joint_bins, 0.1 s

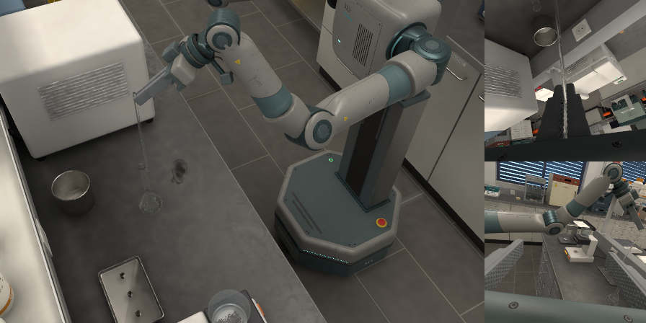R joints 54 44 10 139 -70 75 11, 404 -168 1395, 31 94 -14, 95 -30 7, 128. L joints 87 10 -26 72 41 -100 -4, 849 119 1377, 68 -29 -67, 52 84 16, 6. Torso joints 762. Camera 1041 964 2195, -30 -55 -78, -89 46 1

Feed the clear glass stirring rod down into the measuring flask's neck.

128 128 128 128 128 128 128 255 129 125 130 124 126 130 135 0 128
